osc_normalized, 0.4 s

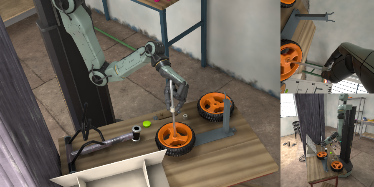R 565 177 943, 53 -62 -58, 77 64 2, 4, tips 20 40 149, 22 72 151, 8 54 76, -14 51 67. Base. Camera 1481 -362 1959, -69 30 -66, 49 86 -12

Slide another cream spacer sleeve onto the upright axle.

[-0.002, 0.001, -0.597, 0.000, 0.000, 0.000, 1.00, 0.000, 0.000, 0.000, 0.000, 0.000, 0.000, 0.000, 0.000, 0.000, 0.000, 0.000, 0.000, 0.000, 0.000, 0.000]
